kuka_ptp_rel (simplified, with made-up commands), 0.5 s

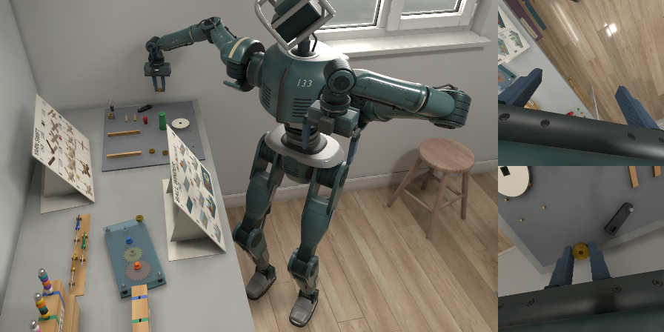R joints 89 129 -115 61 -76 68 -105, -63 -751 900, 0 0 -100, 56 -83 0, 23. L joints 139 57 -105 109 -56 107 -124, 358 260 1249, 0 0 -100, -4 100 0, 110. Torso joints 448. Base. Camera 1227 604 1932, -65 -43 -63, -57 82 2

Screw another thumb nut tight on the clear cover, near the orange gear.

R: PTP_REL {A1 -0.45, A2 0.15, A3 0.56, A4 0.24, A5 0.02, A6 0.26, A7 0.07}
R: GRIP(0.0)
L: PTP_REL {A1 -0.05, A2 0.07, A3 -0.03, A4 -0.04, A5 -0.06, A6 0.00, A7 -0.11}
SET_base({forward 0.3, left 0.3, turn_left 0.00})
